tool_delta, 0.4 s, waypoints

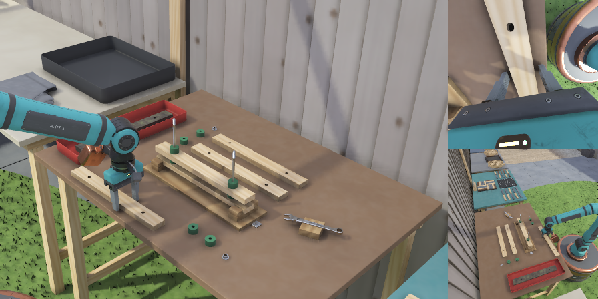R -262 1035 1422, 0 100 0, -68 0 -73, 62. Camera 1052, 2 51 86, 100 -3 0

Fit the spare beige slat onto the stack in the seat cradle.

R500500500500500501473
